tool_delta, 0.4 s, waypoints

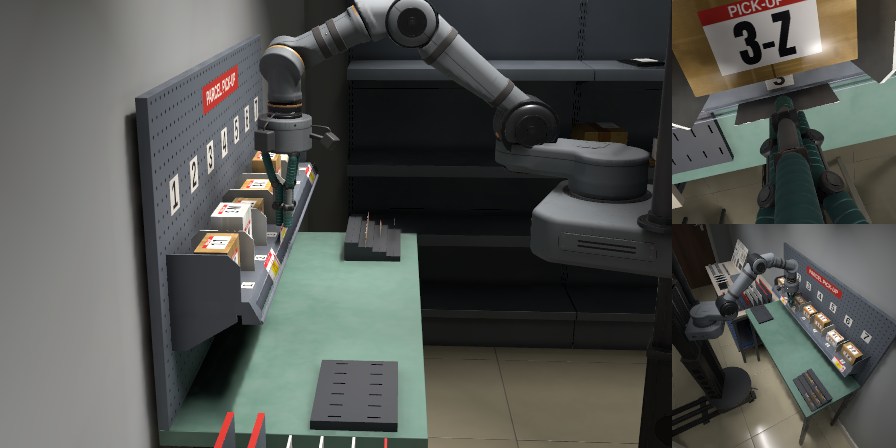R -99 476 1626, -2 100 0, -44 -1 90, 4. Camera 706, 0 29 96, 100 1 0

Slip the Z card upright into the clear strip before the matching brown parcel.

R494496509501499500496
